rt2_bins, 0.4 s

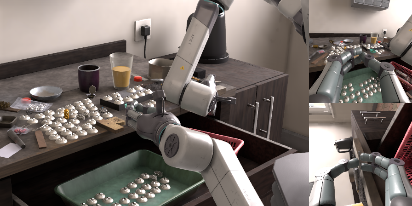R 295 -584 20, -23 -93 -28, 6 27 -96, 0, tips 0 -11 129, 12 7 131, -12 7 130. L 497 -233 105, 44 -90 -2, -90 -44 0, 0, tips 0 5 145, 12 -5 146, -12 -4 146. Camera 441 863 540, 2 -93 -36, -100 -3 2

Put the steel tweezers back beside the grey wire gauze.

0 128 128 127 128 128 128 255 128 128 128 128 128 128 128 128 128 128 128 128 128 128 128 255 128 128 128 128 128 128 128 128 128
